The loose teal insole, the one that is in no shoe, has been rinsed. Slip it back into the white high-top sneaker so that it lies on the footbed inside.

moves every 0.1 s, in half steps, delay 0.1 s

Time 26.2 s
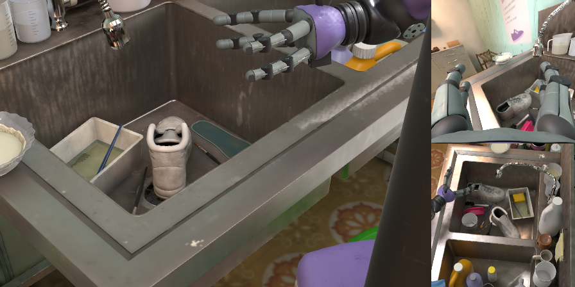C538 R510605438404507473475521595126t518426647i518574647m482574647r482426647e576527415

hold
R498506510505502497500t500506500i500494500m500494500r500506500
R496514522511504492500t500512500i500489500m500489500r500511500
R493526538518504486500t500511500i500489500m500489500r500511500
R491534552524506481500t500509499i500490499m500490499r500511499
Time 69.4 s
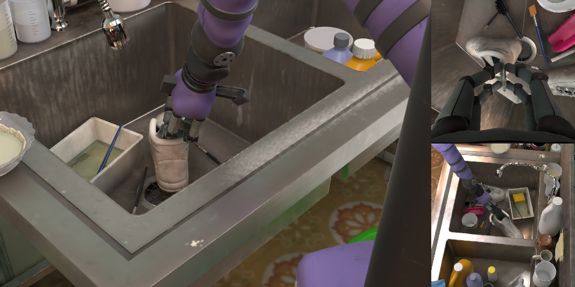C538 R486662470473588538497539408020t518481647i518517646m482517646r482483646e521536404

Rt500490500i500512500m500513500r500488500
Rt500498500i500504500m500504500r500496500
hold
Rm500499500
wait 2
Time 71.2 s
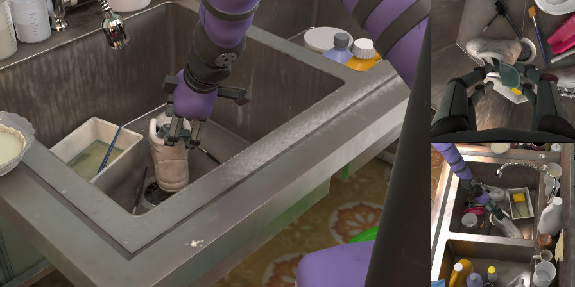C538 R487662470473588538497539408032t518477647i518524647m482524647r482476647e520536403

Rt500505500i500495500m500495500r500505500
Rt500505500i500495500m500495500r500505500
Rt500505500i500495500m500495500r500505500
Rt500505500i500495500m500495500r500505500
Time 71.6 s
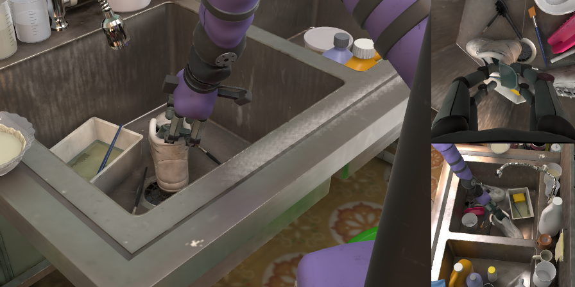C538 R487662470473588538497539408020t518483647i518519647m482519647r482481647e520536404

Rt500505500i500495500m500495500r500505500
Rt500505500i500495500m500495500r500505500
Rt500505500i500495500m500495500r500505500
Rt500505500i500494500m500495500r500505500
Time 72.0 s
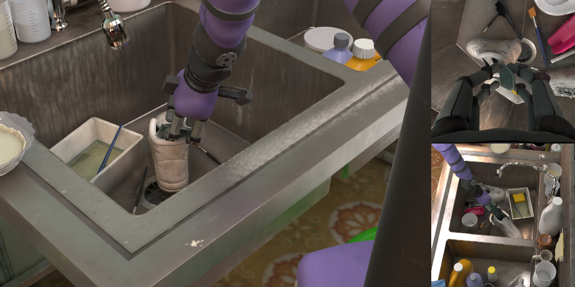C538 R488662470473588538497539408008t518489647i518513647m482513647r482487647e520536403

Rt500505500i500494500m500495500r500505500
Rt500505500i500494500m500495500r500505500
Rt500506500i500494500m500495500r500506500
Rt500507499i500492499m500494500r500506500
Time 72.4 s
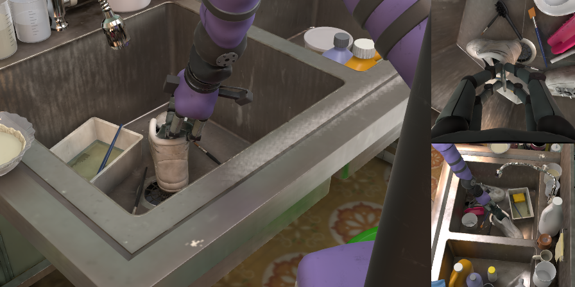C538 R488662470473588538497539408001t518492648i518509648m482509647r482491647e520536403

Rt500503498i500496498m500493499r500508499
Rt500503498m500492499r500509499
Rt500510496i500488495m500490495r500511495
Rt500517493i500478490m500480489r500520489
Rt500523488i500469483m500471482r500529481
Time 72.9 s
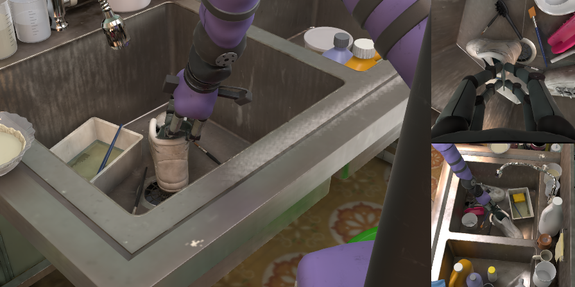C538 R487662470473588538497539408000t518494648i518509648m482508648r482492648e520536404

Rt500523487i500468482m500470482r500530481
hold
Rr500530482
hold
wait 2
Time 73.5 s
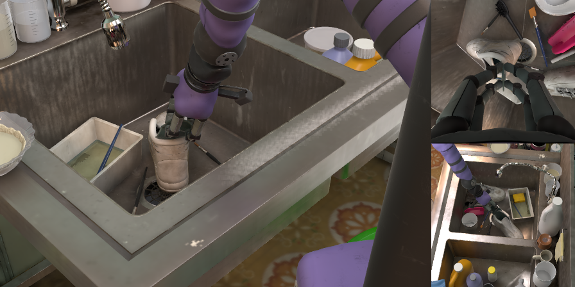C538 R487662470473588538497539408000t518494648i518509648m482508648r482492648e520536403

R496498497
R499500498
R499498503499500503500e490502494
R496498505495498503500e476510488
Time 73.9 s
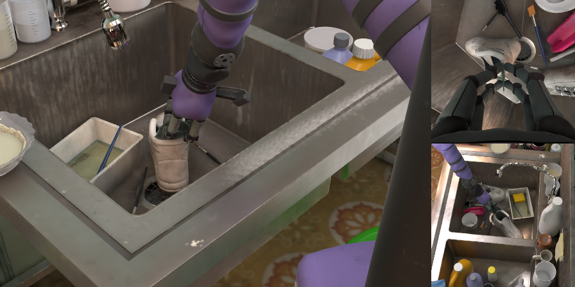C538 R487662469473588538497539408000t518494648i518509648m482508648r482492648e519537403

R498502501485496497500e463518481
R501502497474494493500
R501502497469492494500
R502504499469492494500
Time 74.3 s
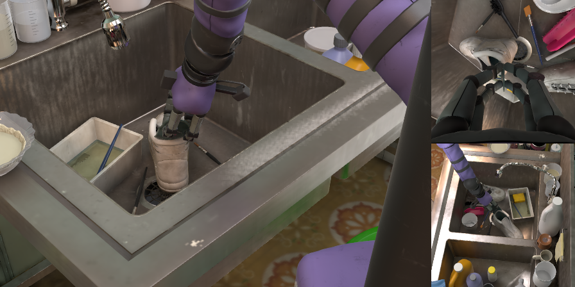C538 R486662469474593524501526403000t518494648i518509648m482508648r482493648e512542400

R500504500469494494500
R499502498469492494500
R499502498468492494500
R496506502468492494500
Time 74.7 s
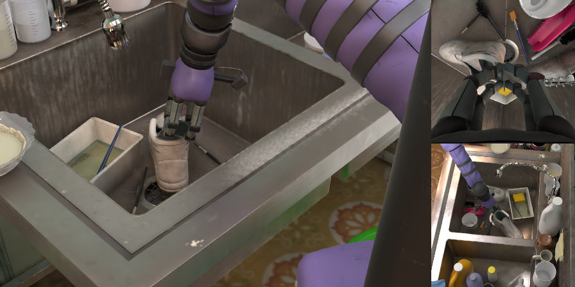C538 R487663469478598500508502400000t518494648i518509648m482508648r482493648e510551405

R494510501469492494500
R493512499469494494500
R496514500469494494500
R496516502469494494500
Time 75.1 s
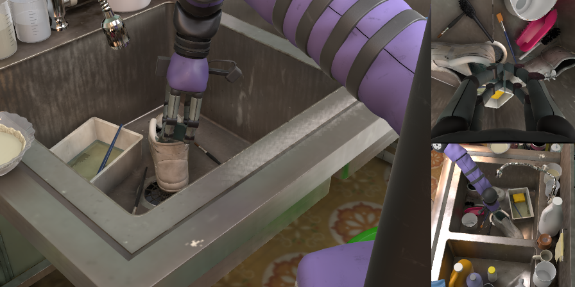C538 R486665468484596476512478403000t518494648i518509648m482509648r482493647e512566414

R496516502471496493500
R496514500478496493500
R497512499487498498500
R498506501496500500500
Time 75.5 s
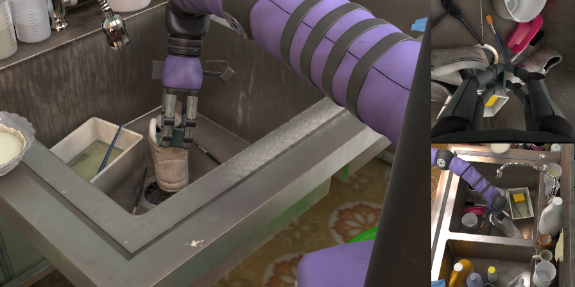C538 R485668468491590458514459410000t518495648i518510649m482509648r482494647e518583421

Ri500467481
R500500500500500500500
R500500500
hold
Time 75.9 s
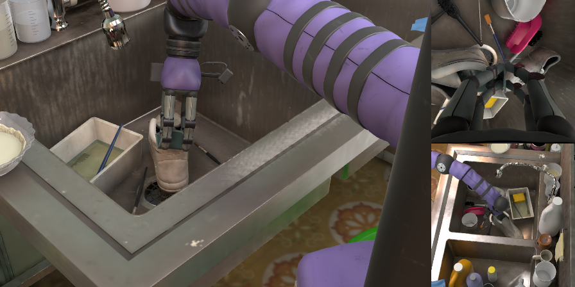C538 R485669468491590457513458410000t518495648i518510649m482509648r482494647e518584422

hold
hold
hold
R501500502
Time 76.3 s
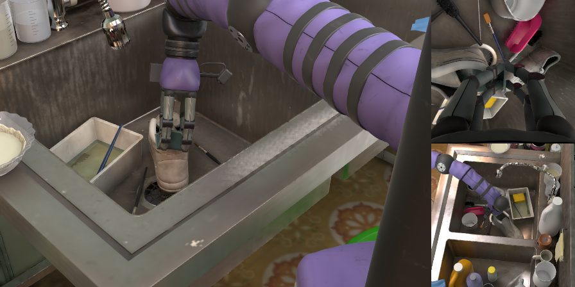C538 R485669467491590457514458410000t518495648i518510649m482509648r482494647e518584421

R502500504
hold
hold
hold
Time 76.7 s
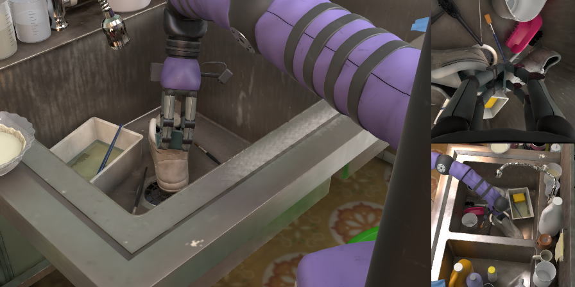C538 R485669468490590457513458410000t518495648i518510649m482509648r482494647e518585422

hold
R499498498
R496500497
R497498499503500501500
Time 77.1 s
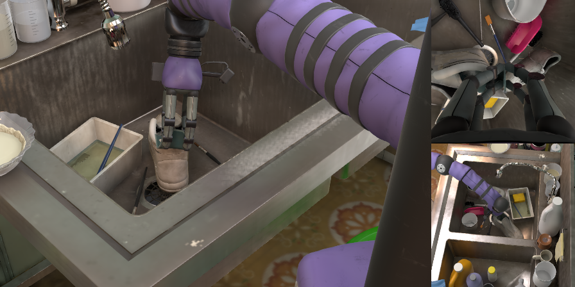C538 R485669468490590457513458410000t518495648i518510649m482509648r482494647e519585421

R501490497508500503500
R504482495514502504500
R504480495524504508500
R504484498531506508500
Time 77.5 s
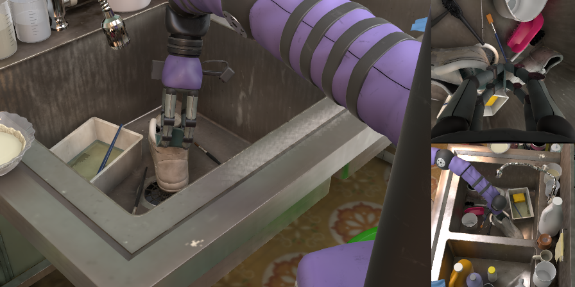C538 R485667468487593465513466407000t518495648i518510649m482509648r482493647e514571416

R504482498533506507500
R504484503531510506500
R502488508516518505500
R498492513503526505500
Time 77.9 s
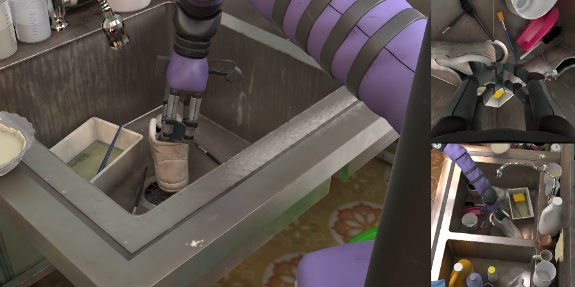C538 R486663469480597488508489401000t518494648i518509648m482509648r482493647e510556408

R495496516494530506500
R492496515489532506500
R491496516488532507500
R492496515489532506500
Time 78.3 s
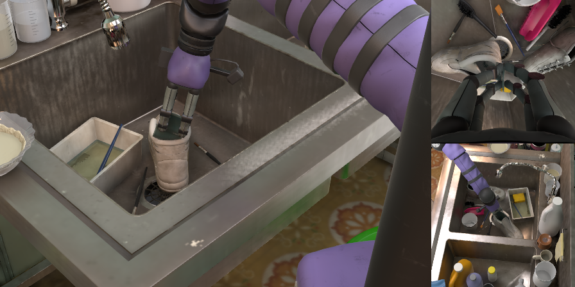C538 R484662472473596488485484402000t518494648i518509648m482508648r482493647e512558411

R492496515496528505500
R493496513504518503500
R496496509514502497500
R498496505526490493500
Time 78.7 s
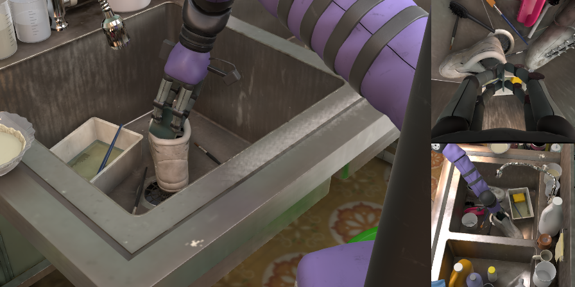C538 R483662476469595493469483406000t518494648i518509648m482508648r482493647e512557410

R498496505531486490500
R498496505531484490500
R498498505531484490500
R502498504530484493500
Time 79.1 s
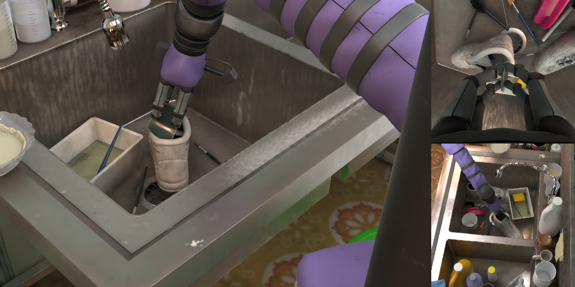C538 R482661477475596511480506402000t518494648i518509648m482508648r482493647e507552402

R509500500523478501500
R515504499516472509500
R520506499513470511500
R519504497513470511500
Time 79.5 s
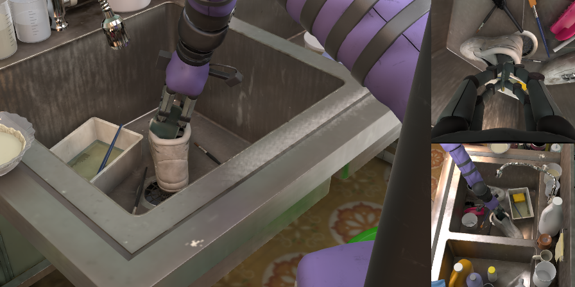C538 R485661478469593522497522403000t518494648i518509648m482508648r482493647e515545406

R516504496514470513500
R514504497509472509500i500468482
R504504500495482496500
R495508498482490483500
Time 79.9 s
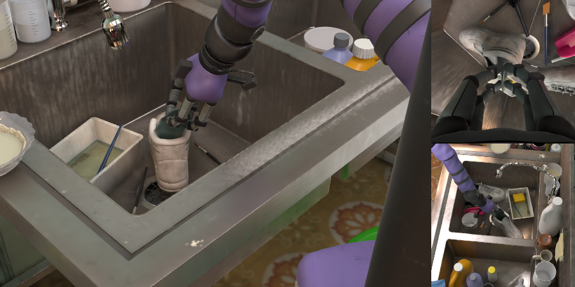C538 R488662477459589521515529406000t518494648i518509648m482508648r482493647e522544411

R492508497476496476500
R495506498478500475500
R495504498482500478500
R497504499487498484500
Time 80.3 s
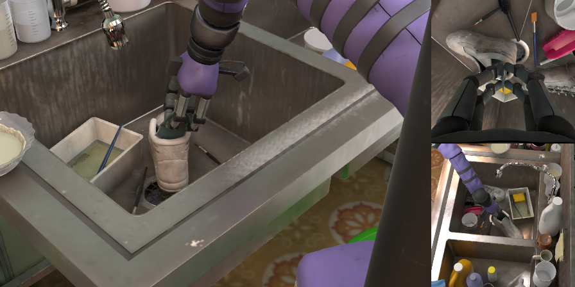C538 R487664476474597504521510403000t518494648i518509648m482508648r482493647e512554408

R500502500494500492500
hold
hold
hold
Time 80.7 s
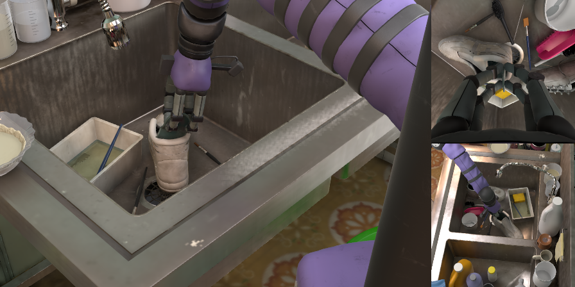C538 R487665476480598500522505403000t518494648i518509648m482508648r482493647e511556409

hold
R497500499
hold
R497500499
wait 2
R497502504507498505500
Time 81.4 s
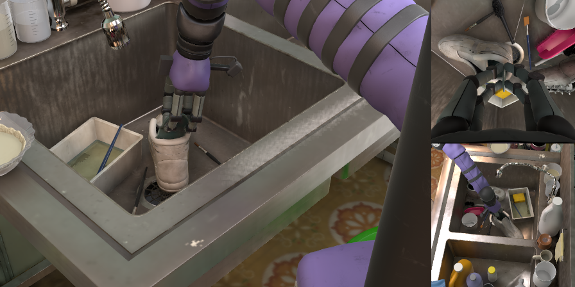C538 R486665476480598500522505403000t518494648i518509648m482508648r482493647e511556408

R495504507515498508500
R493506508524498512500
R491508509530494514500
R497504511530488505500
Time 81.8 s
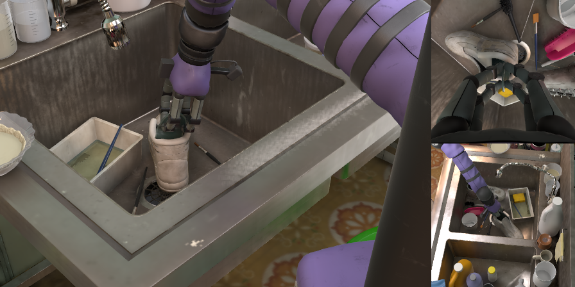C538 R484666478472595513523520405000t518494648i518509648m482508648r482493647e513551408

R499502507527480495500
R501500506525476491500
R502500508525478491500
R501498506521482493500
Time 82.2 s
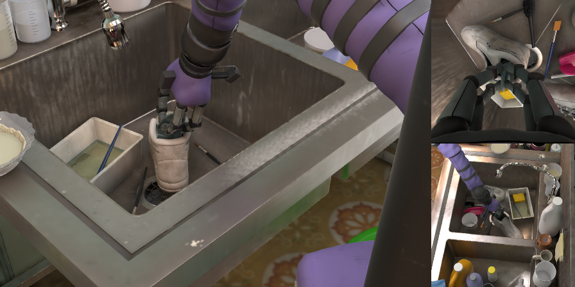C538 R484666481472592528538538415000t518494648i518509648m482508648r482493647e516547408

R500498504515486494500
R502500504508492498500
hold
hold
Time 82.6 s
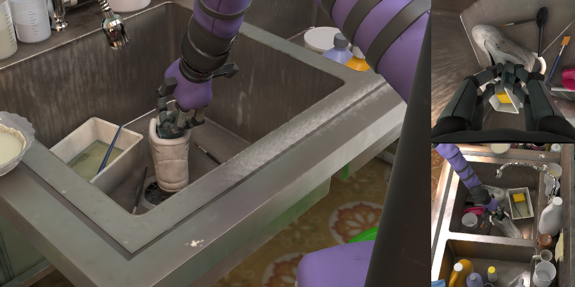C538 R484666482472590534546544423000t519494648i518509648m482508647r482493647e520546410

hold
hold
hold
R503498492499500503500
R508496485498500505500
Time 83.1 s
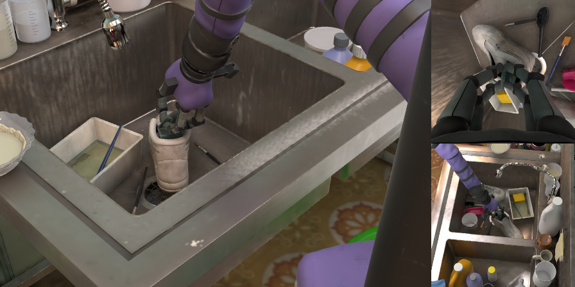C538 R484666481471589534545544423000t519494648i518509648m482508647r482493647e521545411

R516496478497500506500
R516496471494500510500
R517494468495500512500e593482539
R516494471496502509500e604492542
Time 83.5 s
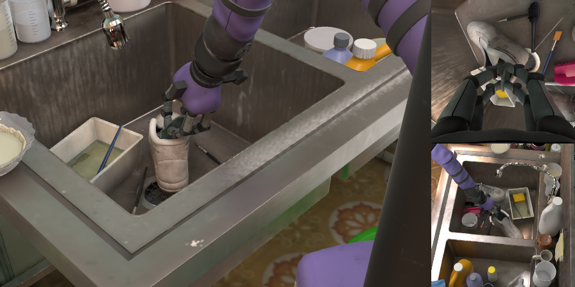C538 R488665475465588531542545421000t518494648i518509648m482508648r482493647e536541417

R504498482503500494500e554498521
R493502495514500479500e480500492
R483506498515500472500e440502477
R484504499513502473500e445508482
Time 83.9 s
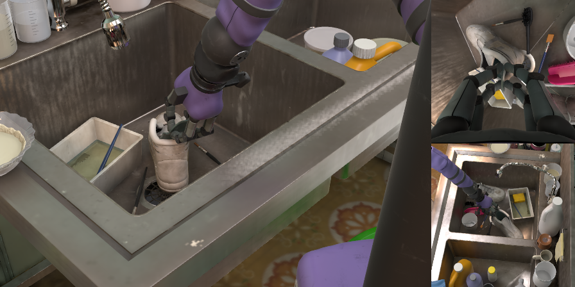C538 R487666473475589538547545424000t518494648i518509648m482508647r482493647e537541417

R490504507498506483500e499520512
R495504512482508491500e552536543
R498504513473508496500e568548552
R492502511468510499500
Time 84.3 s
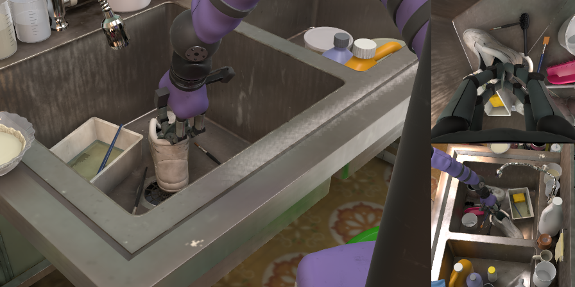C538 R485667475486594529546533418000t518494648i518509648m482508647r482493647e543548424

R489502510467512502500
R491500505474514502500
R492498497487518505500
R494496492502526508500
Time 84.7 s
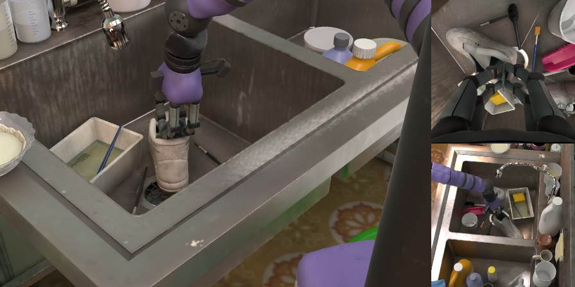C538 R484667475486598513535517408000t518494648i518509648m482508648r482493647e549557429

R498494488512530510500
R500492482516532509500
R498492483515530508500
R495494487513524507500
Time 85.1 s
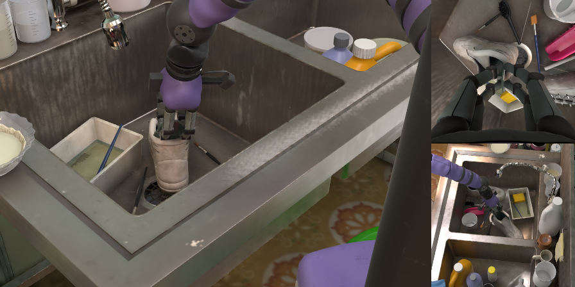C538 R483666473484595526511528405000t518494648i518509648m482508648r482493647e542547423

R497494490509518504500
hold
hold
hold
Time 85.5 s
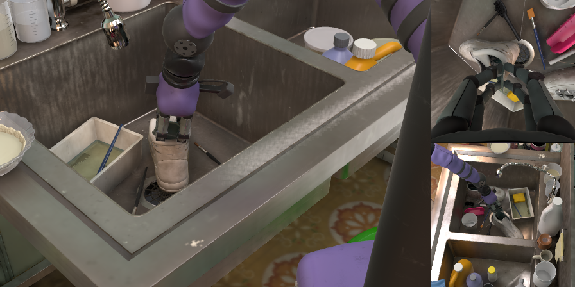C538 R483665472484594531503532405000t518494648i518509648m482508647r482493647e536543419

hold
R500500500
hold
R503500501
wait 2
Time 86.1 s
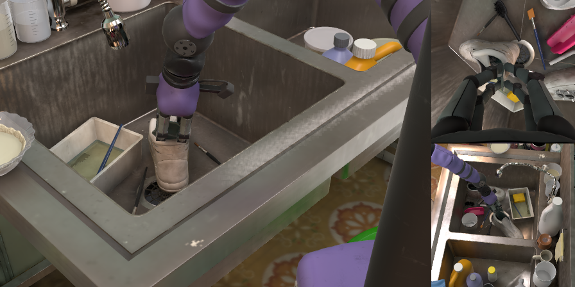C538 R483665472484594531503532405000t518494648i518509648m482508648r482493647e536543419

hold
Rt501520490i500472485m500473486r500526486
Rt501495502i500495499m500498500r500501500
Rt501456505i500536505m500541505r500460505
Rt500435499i500556501m500564499r500437500
Rt500443496i500554499m500560497r500441498
Rt500471494i500537494m500536493r500463493
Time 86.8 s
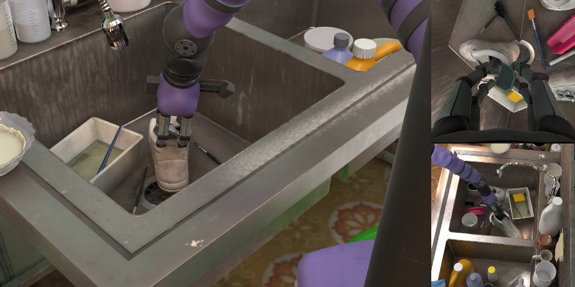C538 R483665472484594531503532405086t518445652i518546653m482551653r482451653e536543419

Ri500520494
Rt500496498m500504498
Rt500497499i500505498
Rr500499500
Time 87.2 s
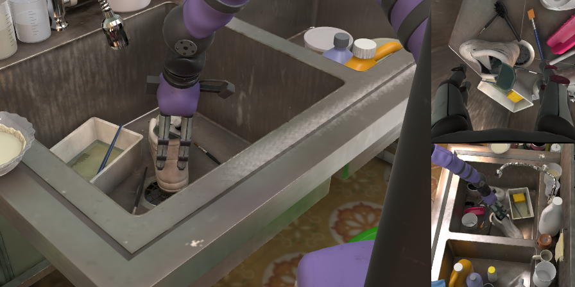C538 R483665472484594531503532405126t519427647i518573647m482574647r482427647e536543419

Rt500499500
Rt500501500
hold
hold
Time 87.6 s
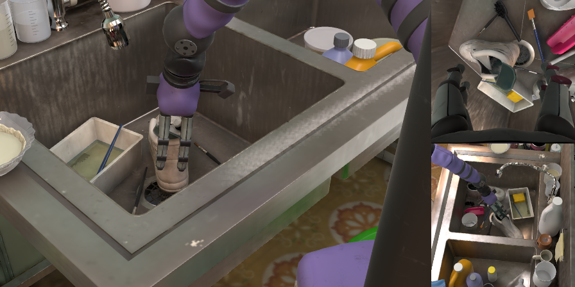C538 R483665472484594531503532405126t519426647i518574647m482574647r482426647e536543419

hold
hold
hold
hold
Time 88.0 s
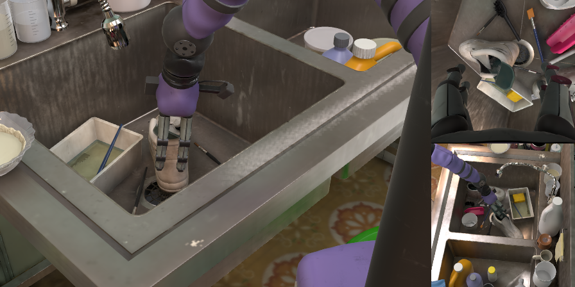C538 R483665471484594531504532405126t519426647i518574647m482574646r482426647e536543418

R503500501
hold
R501500502
hold
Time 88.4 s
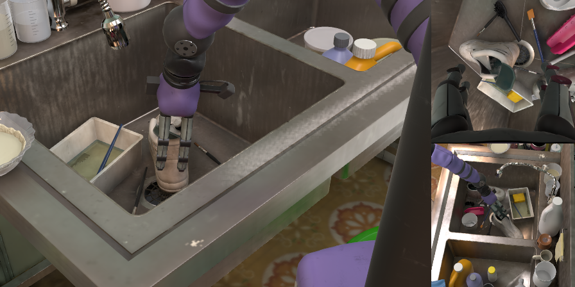C538 R483665472485594531503532405126t519426647i518574647m482574646r482426647e536544419

hold
hold
R498498496
R500498496496502502500
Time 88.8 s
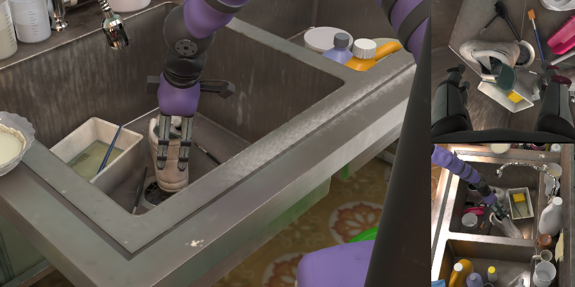C538 R483665472484594531503532405126t519426647i518574647m482574646r482426647e536543419

R503496496489504501500
R505496497482508500500
R505494493473510501500
R505492493467510502500
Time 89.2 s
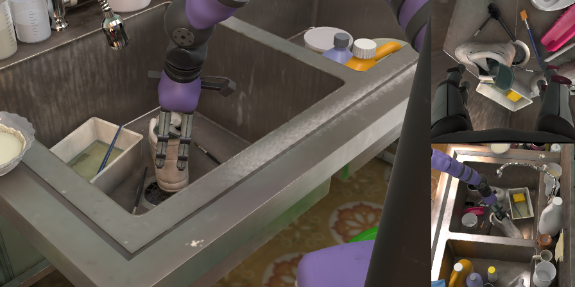C538 R484664470485597519498519402126t519426647i518574647m482574646r482426647e544547424

R507492492467512502500
R506494490468512503500
R506494490468512503500
R506498494467512502500
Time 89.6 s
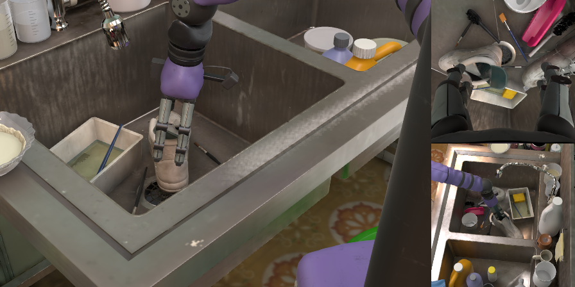C538 R486663468484599496488494401126t519426647i518574647m482574646r482426647e552556430

R503506492468512499500
R501518493470512495500
R496528493474510493500
R498540496481508494500
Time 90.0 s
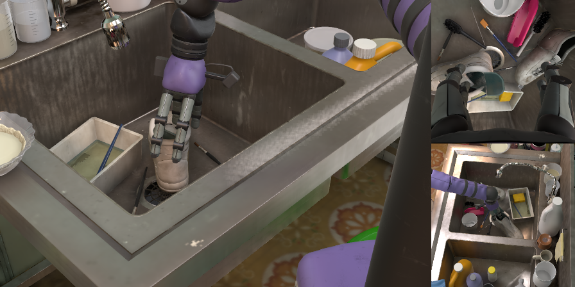C538 R486666465486596475479472406126t519426647i518574647m482574646r482426647e550568433

R500548500489504497500
R501540502495500498500
R499526503
R499514503
